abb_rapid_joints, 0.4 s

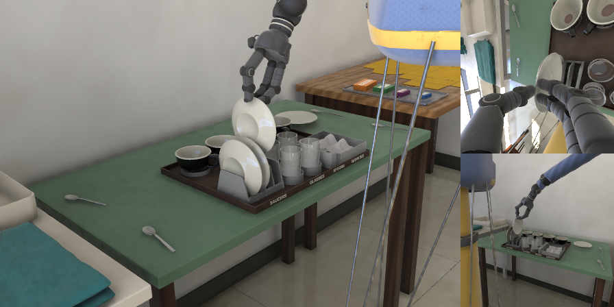R joints 68 86 -108 136 -26 -15 -120, 458 -301 254, 29 50 -82, -41 -71 -58, 0, tips 0 -14 174, 15 8 176, -15 8 176. Torso joints 925. Base. Camera 143 954 618, 27 -89 -37, -96 -27 -5
MoveAbsJ [67.8,85.6,-107.8,135.9,-26.3,-14.7,-120.1], vmax, fine, tool0;
g_MoveTo 0.0;
Set_thumb [0.0,-14.1,174.4];
Set_index [15.2,8.1,176.4];
Set_middle [-15.2,7.7,175.8];
Set_torso [925.0];
Set_base [0.0,0.0,0.0];

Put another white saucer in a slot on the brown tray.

MoveAbsJ [67.2,85.4,-108.2,136.2,-25.3,-15.3,-120.9], vmax, fine, tool0;
Set_thumb [0.0,-0.4,168.3];
Set_index [15.2,-8.4,168.1];
Set_middle [-15.2,-8.5,167.4];
